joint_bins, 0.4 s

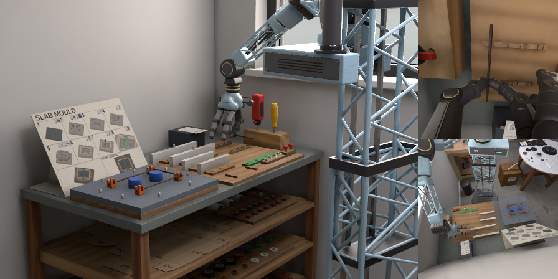R joints 39 84 41 67 -60 49 -89, 831 -245 930, 1 0 -100, -22 98 -1, 0, tips 0 -13 175, 30 106 171, 0 10 177, -30 108 170. Torso joints 830. Base. Camera -1215 1608 1543, 74 -63 -23, -64 -76 -1

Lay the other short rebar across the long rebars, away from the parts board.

129 125 128 132 128 128 130 0 128 128 128 128 124 129 128 128 128 128 123 131 128 128 128 128
